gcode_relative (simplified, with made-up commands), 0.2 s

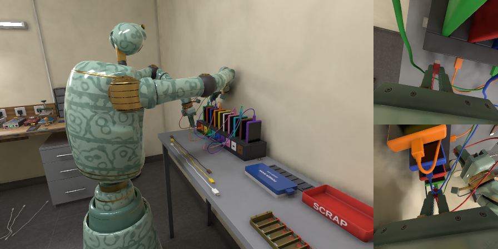R 617 162 219, 0 74 -67, -100 0 0, 11. L 505 223 52, 22 0 -98, 0 -100 0, 15. Base. Camera 35 -956 406, 33 91 -26, 93 -35 -4

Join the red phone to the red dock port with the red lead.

T1 G91 G1 X0.2 Y0.5 Z-3.9 A0.0 B0.0 C0.0 S0.4
T2 G91 G1 X2.4 Y0.1 Z-0.3 A0.0 B0.0 C0.0 S0.0
